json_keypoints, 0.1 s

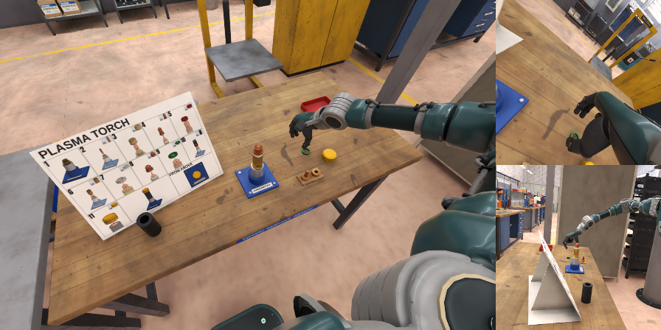R 535 -413 104, 0 -1 -100, 100 0 0, 46, tips 15 16 124, 24 77 125, 7 77 125, -10 40 66, -22 39 60. Base. Head -24 53. Camera 121 -36 657, 55 -24 -80, -40 -92 0
{"arm": {"points": [535.1, -411.9, 223.6, 502.1, -412.8, 103.7, 567.8, -412.9, 103.6], "thumb": [15.1, 16.4, 124.4], "index": [23.9, 77.0, 125.3], "middle": [6.6, 77.3, 125.2], "ring": [-10.2, 39.8, 66.3], "little": [-21.7, 39.4, 59.8]}, "base": [0.0, 0.0, 0.000], "head": [-0.413, 0.918]}

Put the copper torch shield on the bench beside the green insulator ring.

{"arm": {"points": [528.7, -370.6, 264.2, 494.8, -371.1, 144.4, 561.1, -371.1, 144.0], "thumb": [15.2, 17.2, 124.6], "index": [24.0, 77.7, 125.3], "middle": [6.7, 77.3, 125.2], "ring": [-10.2, 39.8, 65.8], "little": [-21.4, 39.4, 60.0]}, "base": [0.1, 0.1, 0.000]}
